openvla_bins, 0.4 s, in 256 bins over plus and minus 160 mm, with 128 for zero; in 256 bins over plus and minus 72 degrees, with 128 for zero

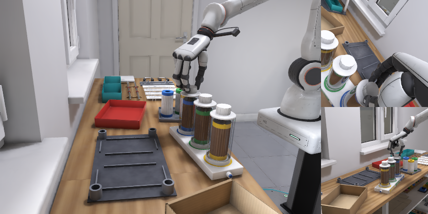R 117 -82 1021, -3 94 34, -79 19 -59, 33, tips 26 38 176, 34 93 178, 8 91 177, -15 61 79, -31 59 72. Base. Camera 484, 3 -94 -33

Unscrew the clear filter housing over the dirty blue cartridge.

127 127 128 129 75 110 34 129 128 128 128 128 128 128 128 128 128 128 128 128 128 128 128 128 128
